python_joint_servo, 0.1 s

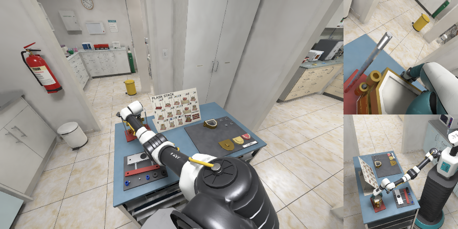R joints 51 13 45 -2 -60 16, 673 -399 970, 0 -1 -100, 92 -39 0, 84, tips 15 -2 125, 24 98 126, 7 97 126, -10 43 56, -22 41 51. Torso joints 442. Base. Head -51 38. Camera 50 -72 1558, 50 -61 -62, -77 -63 0
arm.servo_j([0.884, 0.222, 0.787, -0.038, -1.050, 0.276])
arm.gripper.move(0.084)
arm.move_thumb(0.015, -0.002, 0.125)
arm.move_index(0.024, 0.098, 0.126)
arm.move_middle(0.007, 0.097, 0.126)
arm.move_ring(-0.010, 0.043, 0.056)
arm.move_little(-0.022, 0.041, 0.051)
torso.move(0.442)
base.move(0.000, 0.000, 0.000)
head.move(-0.883, 0.663)

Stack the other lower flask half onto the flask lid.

arm.servo_j([0.884, 0.223, 0.793, -0.038, -1.055, 0.275])
arm.gripper.move(0.069)
arm.move_thumb(0.016, 0.030, 0.124)
arm.move_index(0.024, 0.087, 0.128)
arm.move_middle(0.006, 0.077, 0.124)
arm.move_ring(-0.011, 0.043, 0.056)
arm.move_little(-0.021, 0.041, 0.052)
